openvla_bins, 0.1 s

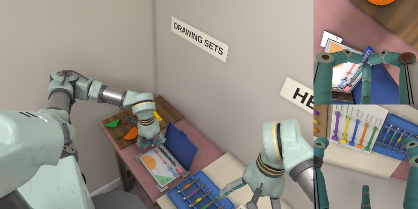R 251 248 630, 2 74 67, -41 -60 68, 142, tips 0 -82 147, 71 41 147, -71 41 147. L -19 158 1004, 12 67 73, -10 -72 68, 12, tips 0 15 131, 14 -8 133, -11 -5 131. Base. Camera 1505, -2 -74 -67

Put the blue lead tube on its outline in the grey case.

128 128 128 128 128 128 255 128 128 128 128 128 128 128 128 128 138 138 117 128 128 129 0 128 128 128 128 129 127 128 128 128 128 128 128
